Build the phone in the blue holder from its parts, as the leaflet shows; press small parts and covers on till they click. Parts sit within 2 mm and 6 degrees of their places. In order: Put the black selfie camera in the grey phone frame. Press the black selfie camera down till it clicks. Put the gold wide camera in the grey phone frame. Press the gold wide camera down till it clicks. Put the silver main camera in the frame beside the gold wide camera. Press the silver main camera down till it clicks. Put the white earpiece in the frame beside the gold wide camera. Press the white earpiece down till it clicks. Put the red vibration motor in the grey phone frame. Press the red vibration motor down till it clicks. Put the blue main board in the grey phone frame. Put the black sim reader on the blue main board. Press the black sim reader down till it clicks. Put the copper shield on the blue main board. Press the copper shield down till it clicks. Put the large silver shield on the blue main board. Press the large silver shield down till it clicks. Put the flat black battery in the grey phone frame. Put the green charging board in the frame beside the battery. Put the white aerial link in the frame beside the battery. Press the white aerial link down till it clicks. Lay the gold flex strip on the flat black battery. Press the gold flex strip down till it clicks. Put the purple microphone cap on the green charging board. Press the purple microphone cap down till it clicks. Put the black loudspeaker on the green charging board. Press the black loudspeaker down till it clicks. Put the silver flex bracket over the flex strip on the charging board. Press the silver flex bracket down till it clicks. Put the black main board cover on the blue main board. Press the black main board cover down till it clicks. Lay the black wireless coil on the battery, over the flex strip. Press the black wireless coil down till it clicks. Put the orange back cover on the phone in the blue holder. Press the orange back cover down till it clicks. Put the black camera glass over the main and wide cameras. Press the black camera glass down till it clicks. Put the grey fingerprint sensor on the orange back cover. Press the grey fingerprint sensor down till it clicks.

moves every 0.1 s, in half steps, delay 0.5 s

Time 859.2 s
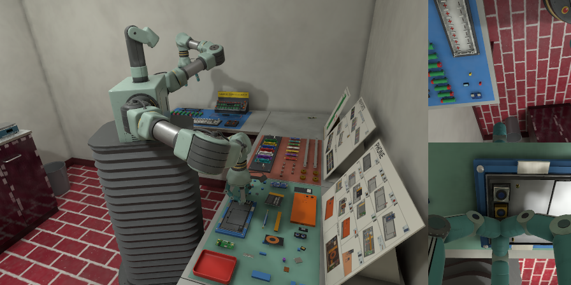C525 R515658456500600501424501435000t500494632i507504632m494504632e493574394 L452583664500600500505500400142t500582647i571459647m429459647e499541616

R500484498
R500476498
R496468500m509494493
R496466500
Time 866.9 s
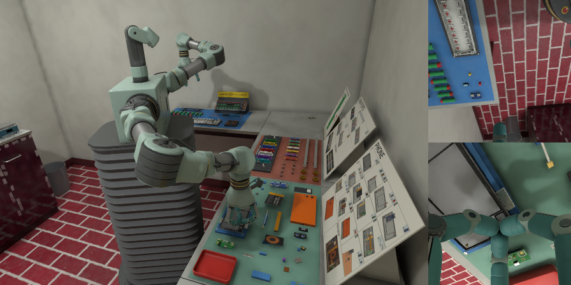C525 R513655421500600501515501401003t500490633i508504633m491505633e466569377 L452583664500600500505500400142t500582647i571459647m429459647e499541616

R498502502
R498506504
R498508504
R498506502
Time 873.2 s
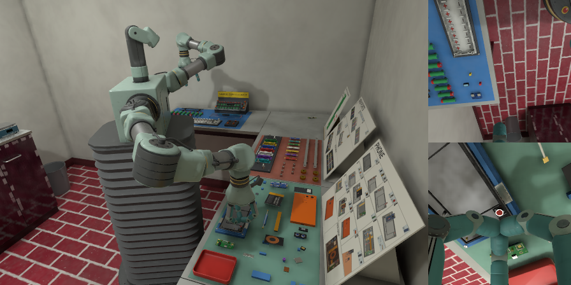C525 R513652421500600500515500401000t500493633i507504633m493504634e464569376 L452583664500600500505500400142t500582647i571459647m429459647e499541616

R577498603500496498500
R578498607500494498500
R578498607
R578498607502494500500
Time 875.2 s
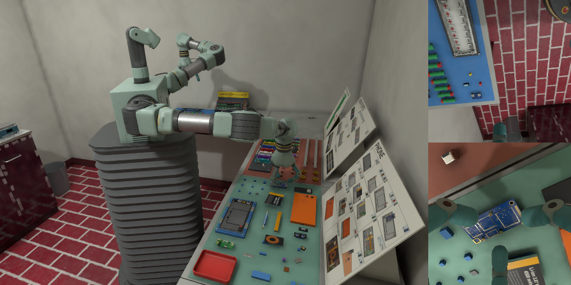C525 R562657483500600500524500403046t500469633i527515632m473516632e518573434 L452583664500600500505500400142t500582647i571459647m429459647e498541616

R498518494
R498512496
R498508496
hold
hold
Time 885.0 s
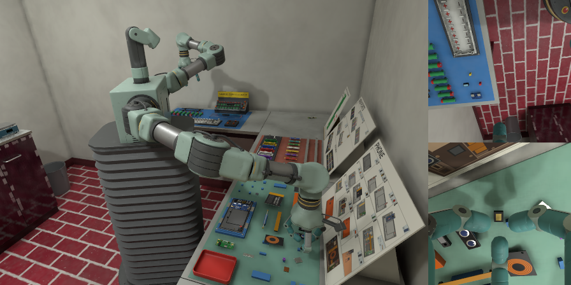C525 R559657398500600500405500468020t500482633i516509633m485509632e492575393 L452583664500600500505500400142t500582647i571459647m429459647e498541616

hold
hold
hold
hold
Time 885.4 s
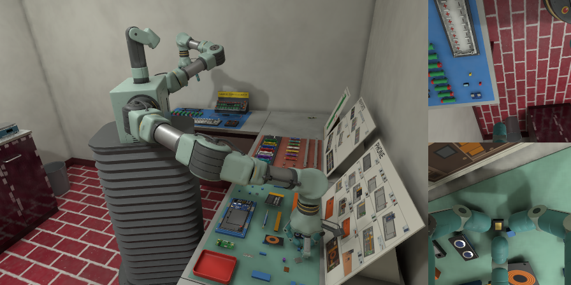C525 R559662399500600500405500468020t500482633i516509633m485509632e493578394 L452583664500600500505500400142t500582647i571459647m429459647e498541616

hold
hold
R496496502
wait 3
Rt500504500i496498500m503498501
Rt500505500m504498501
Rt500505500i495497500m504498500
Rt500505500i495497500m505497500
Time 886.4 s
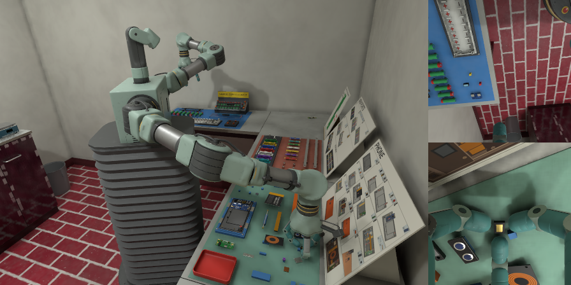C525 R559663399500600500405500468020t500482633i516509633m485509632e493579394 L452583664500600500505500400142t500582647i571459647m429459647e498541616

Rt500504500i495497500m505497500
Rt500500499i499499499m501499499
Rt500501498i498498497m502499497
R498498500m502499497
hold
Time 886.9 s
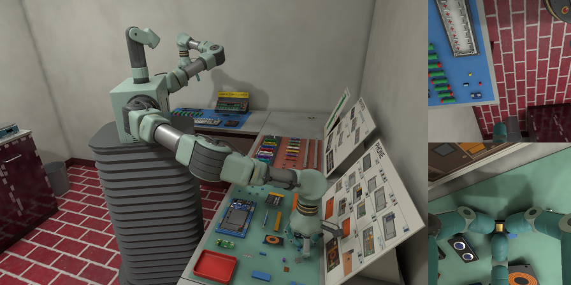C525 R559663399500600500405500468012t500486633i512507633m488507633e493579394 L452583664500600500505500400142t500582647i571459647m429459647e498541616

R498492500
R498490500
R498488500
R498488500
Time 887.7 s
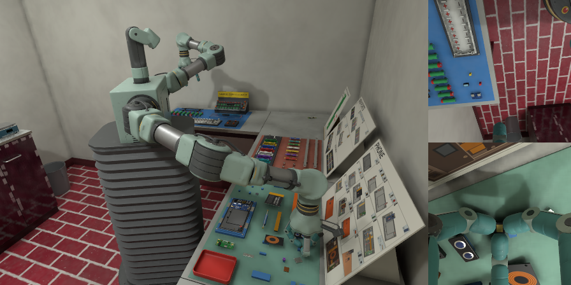C525 R559662399500600500405500468010t500487633i511506633m489507633e493578394 L452583664500600500505500400142t500582647i571459647m429459647e498541616

R492468505500502500500
R477454520500514500500
R459452539500528500500
R436464565500542500500
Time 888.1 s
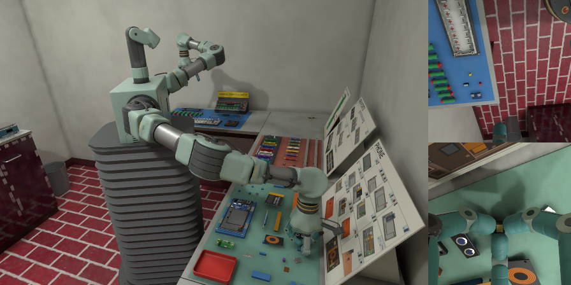C525 R559661399500600500405500468010t500487633i511506633m489507633e492578394 L452583664500600500505500400142t500582647i571459647m429459647e498541616

R419478580500552500500
R410490591500560500500
R408494595500566500500
R408496595502570502500
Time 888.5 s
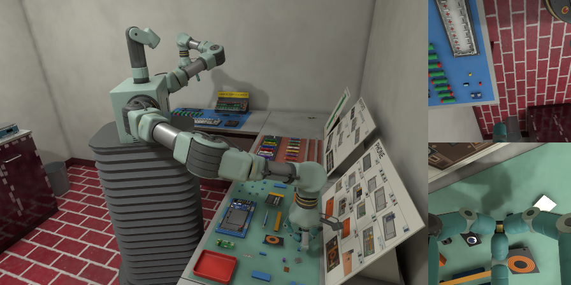C525 R557656401500600500404500472010t500487633i511506633m489507633e491575393 L452583664500600500505500400142t500582647i571459647m429459647e498541616

R408498595502572502500
R408498593502574500500e494508496
R408498595500572500500e502510502
R406498593500568500500e511508507
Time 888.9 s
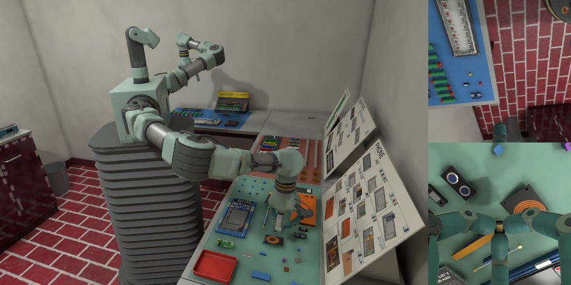C525 R544653414501600500400501502010t500487633i511506633m489507633e484572387 L452583664500600500505500400142t500582647i571459647m429459647e498541616

R408498593500562502500
R416500586502554502500
R427504575502546502500i497499499m501499500
R449514550502530500500
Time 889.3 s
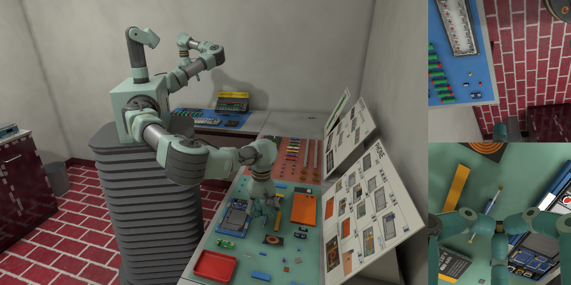C525 R529652430501600500409501542010t500487633i511506633m489507633e480574384 L452583664500600500505500400142t500582647i571459647m429459647e498541616

R470522528500516500500
hold
R494510502
R498502500
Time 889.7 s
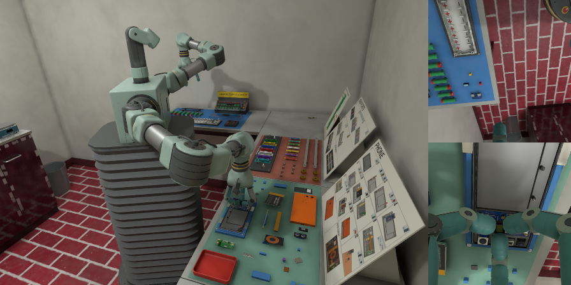C525 R514653446500600500430500571010t500487633i511506633m489507633e482576385 L452583664500600500505500400142t500582647i571459647m429459647e498541616

hold
hold
hold
hold
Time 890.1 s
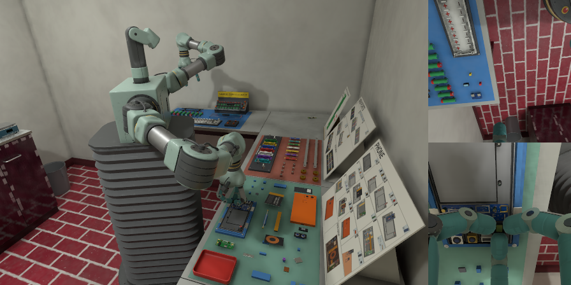C525 R509656451500600500438500578010t500487633i511506633m488506633e484579388 L452583664500600500505500400142t500582647i571459647m429459647e498541616

R500498498
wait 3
R500502498504500498500i499498498m502499498
R498506498508500497500
R498508498510498497500
R498506498508498497500
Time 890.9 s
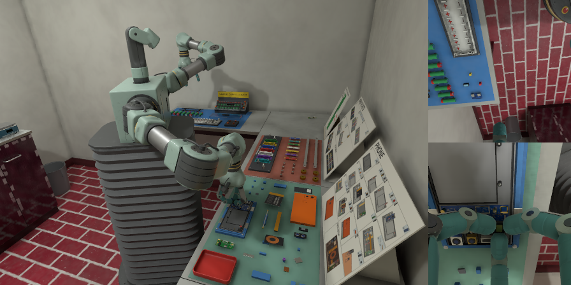C525 R509656451500600500437500578010t500487633i511506633m488506633e485579388 L452583664500600500505500400142t500582647i571459647m429459647e498541616

hold
hold
hold
R496498500498500500500
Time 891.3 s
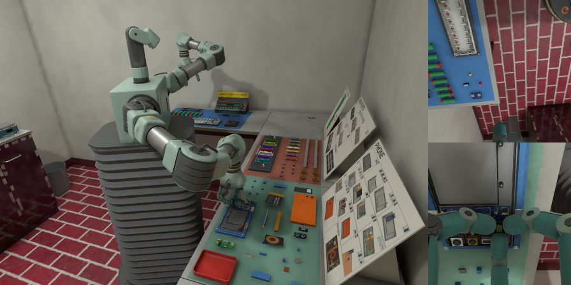C525 R509657451501600502437499578010t500487633i511506633m489506633e483580387 L452583664500600500505500400142t500582647i571459647m429459647e498541616

R496500502498498498500
hold
hold
hold
hold
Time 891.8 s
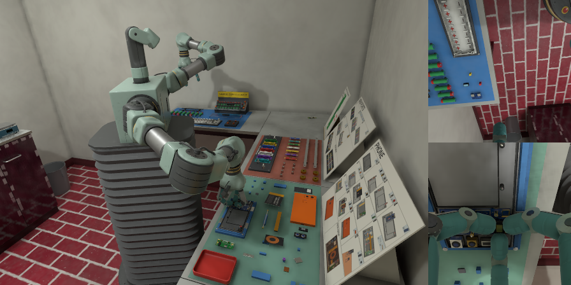C525 R510658451502600505437497577010t500487633i511506633m489506633e481581386 L452583664500600500505500400142t500582647i571459647m429459647e498541616

hold
R498498498496498500500
hold
R498498498496498502500
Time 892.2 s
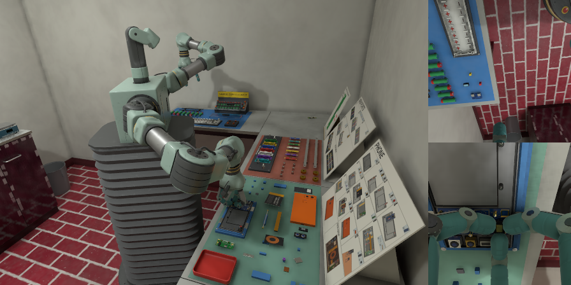C525 R509658451502600504436498577010t500487633i511506633m489506633e482581386 L452583664500600500505500400142t500582647i571459647m429459647e498541616

R498500500498498502500
hold
Rt500501499i499499499m502500499
Ri499500500m501500500
Rt500499500i501500500m499500500
Rt500497500i502501500m498501500
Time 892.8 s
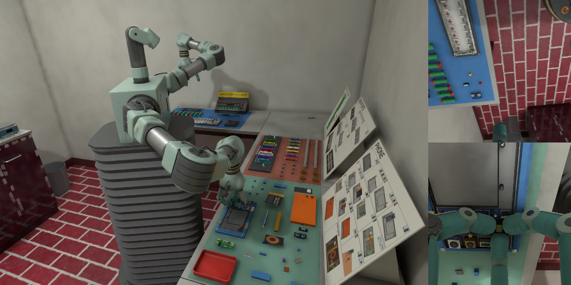C525 R509658451502600502435499576010t500487633i511506633m489506633e483581387 L452583664500600500505500400142t500582647i571459647m429459647e498541616

hold
hold
Ri501501500
hold
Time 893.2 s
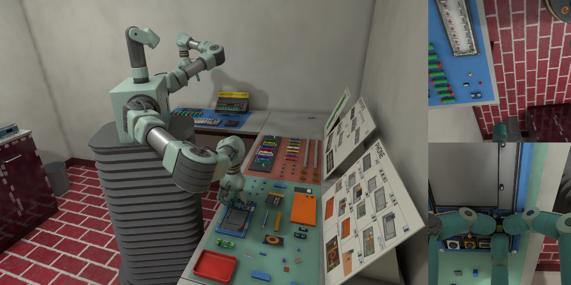C525 R509658451501600502435499576010t500487632i511506633m489507633e483581387 L452583664500600500505500400142t500582647i571459647m429459647e498541616

hold
R498490498
R498484498t500504500i496498500m504498500
Rt500505500
R498490500498500500500t500505500i496498500m505497500
R500496502t500505500i495498500m505497500
Rt500504500i496498500m505497500
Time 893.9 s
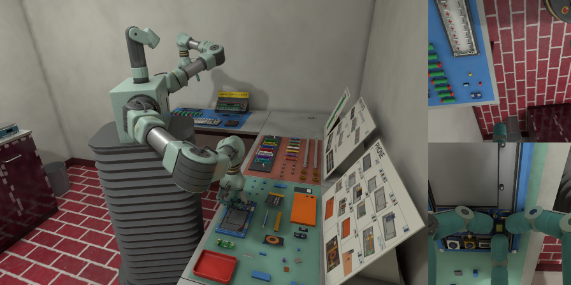C525 R509658451501600502435499576015t500484632i514507633m487508633e483581387 L452583664500600500505500400142t500582647i571459647m429459647e498541616

R500498502498500502500t500504500i496497500m505497500
Rt500505500i496497499
R498502500t500502498i496498497m504498497
R498508500t500503498i495498497m505497496
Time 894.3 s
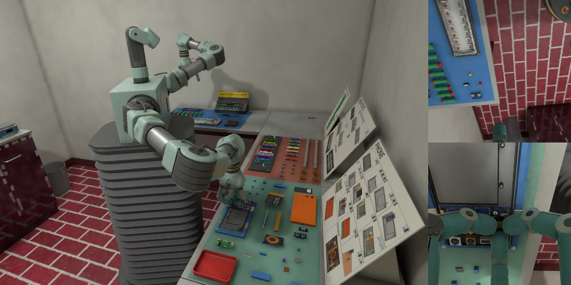C525 R509657451501600502435499576007t500489632i510506633m490506633e483580387 L452583664500600500505500400142t500582647i571459647m429459647e498541616

R498514500t500503498i495497497
R498514500t500504498
R498514498
R498518498i494497496m506497496 L498498498
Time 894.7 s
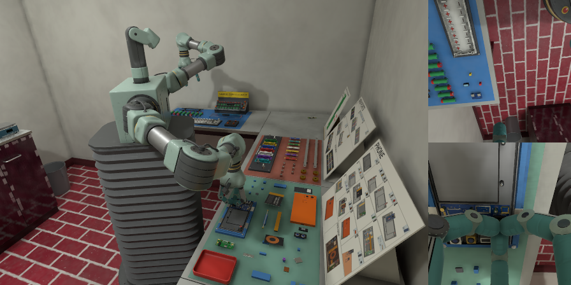C525 R509656451500600500435500576000t500492633i507504634m494504634e484580388 L452583664500600500505500400142t500582647i571459647m429459647e498541616

R498518498t500506496i491495494m508495494
R498518498t500507496m509495494
hold
hold
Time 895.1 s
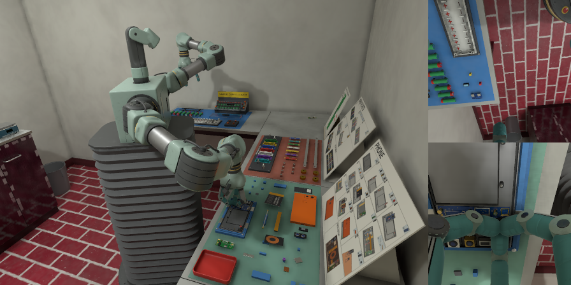C525 R509658451500600500435500576000t500492633i507504633m494503633e485581388 L452583664500600500505500400142t500582647i571459647m429459647e498541616

R496508496
R496500496
R496492496
R496484496
R496474498
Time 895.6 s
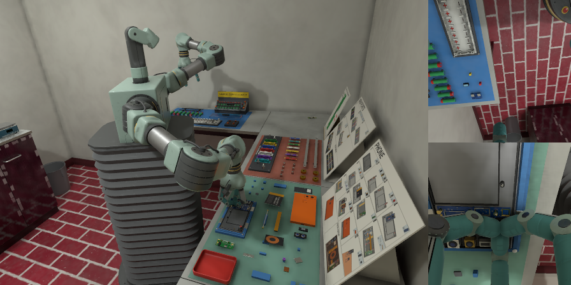C525 R510658452501600500435500576000t500493632i507504632m495503632e485581388 L452583664500600500505500400142t500582647i571459647m429459647e498541615

R496468498m509494493
R498466500
R498470500
R498478500
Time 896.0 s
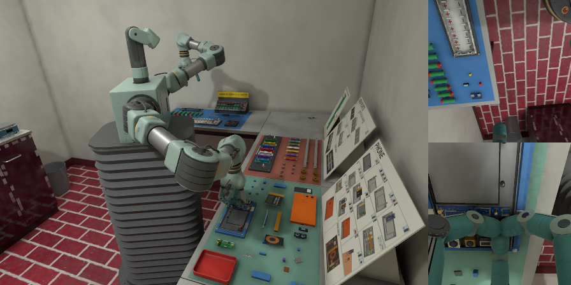C525 R510658451500600500435500576000t500493633i507504633m495504633e485581388 L452583664500600500505500400142t500582647i571459647m429459647e498541615

hold
Rt500505497i493496495m506496495
Rt500502498i495497497m504498497
hold
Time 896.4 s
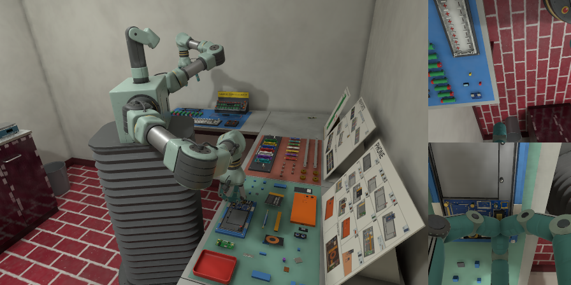C525 R509653451500600500435500576000t500493633i507504633m495503634e484579387 L452583664500600500505500400142t500582647i571459647m429459647e498541616

R500498498i496498497m504498497
R505498486500490500500t500499499i499500498m500500498
R512498471500480500500t500492500i506503499m493504499
R522500446500470500500t500488501i510505500m489507499
R533500426500464500500t500490500i509505500e462478473
R543500403500458500500
R548500390500452500500m497501500
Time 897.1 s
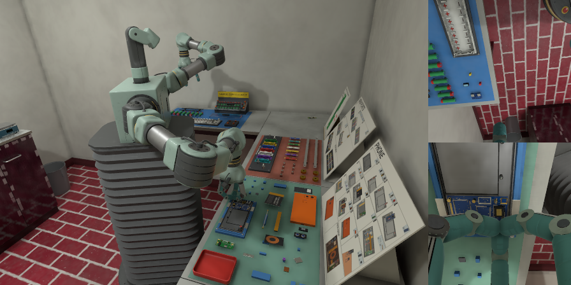C525 R509651451500600500435500576000t500492633i507504633m495504634e484578387 L452583664500600500505500400142t500582647i571459647m429459647e498541616

R552500384500448500500t500501500m499500500
R554500382500446498500t500501500
R554500382500446498500
R554500382500446498500
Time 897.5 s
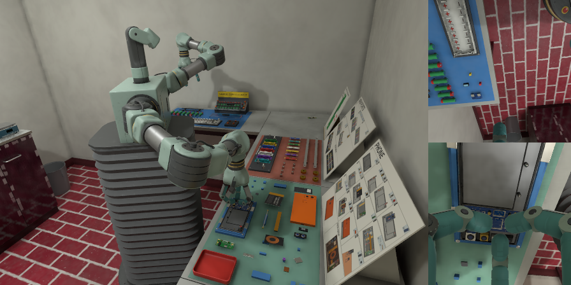C525 R513652444500600500424500565018t500482633i515508633m486509633e480576384 L452583664500600500505500400142t500582647i571459647m429459647e498541616

R554500382500448500500
R554498382498448498500
R554498382498452498500
R552500384498454498500
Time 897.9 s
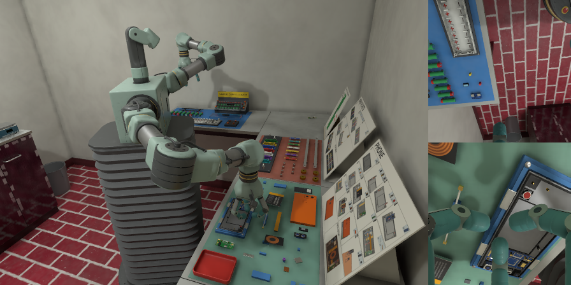C525 R522652425499600501409499541023t500481633i517509632m483510633e472573379 L452583664500600500505500400142t500582647i571459647m429459647e498541616

R549504394500460500500
R542508409500466500500
R528516436500478498500
R515520463
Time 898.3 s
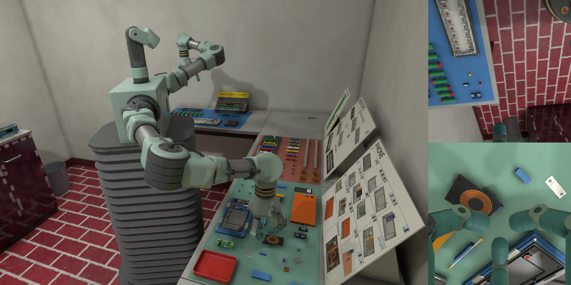C525 R531653405500600501401499511022t500481633i517509632m483510633e469572378 L452583664500600500505500400142t500582647i571459647m429459647e498541616

R505518486
hold
R498500502498500500500
hold
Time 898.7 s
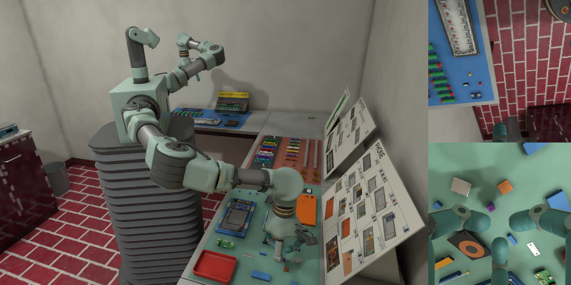C525 R540653386499600501401500487022t500481633i517509632m483510633e473573380 L452583664500600500505500400142t500582647i571459647m429459647e498541616

hold
R498508502
R498518502
R498526502e515506509
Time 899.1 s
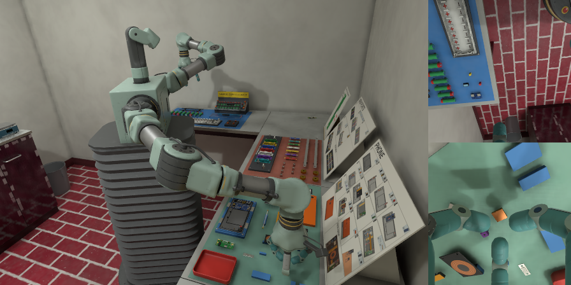C525 R542657381500600501402500482022t500481633i517509632m483510633e475575381 L452583663500600500505500400142t500582647i571459647m429459647e498541616

R498522502
R498516502
R496510502
R496506502
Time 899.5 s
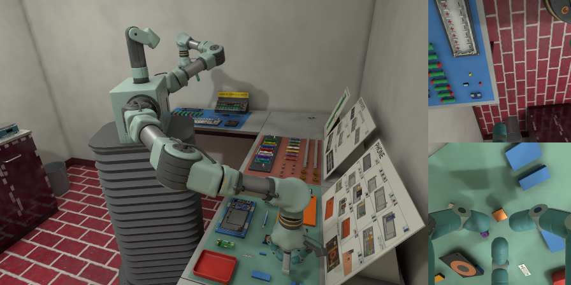C525 R542657381500600500402500482022t500481633i517509632m483510633e475575381 L452583664500600500505500400142t500582647i571459647m429459647e498541616

hold
hold
hold
hold
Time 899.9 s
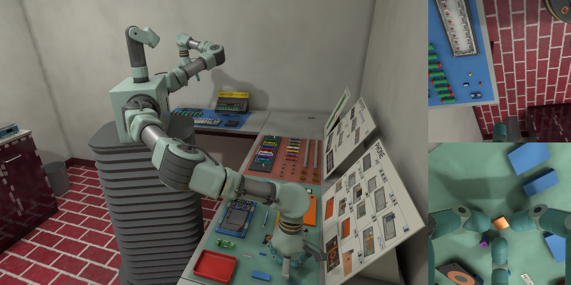C525 R542661381500600500402500482022t500481633i517509632m483510633e477576382 L452583664500600500505500400142t500582647i571459647m429459647e498541616

hold
R498496502
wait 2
R498496502500502500500t500505500i496498500m504497500
hold
Ri496498500m504497500
Rt500504500i495498500m505497500
Rt500504500i496498500m505498500
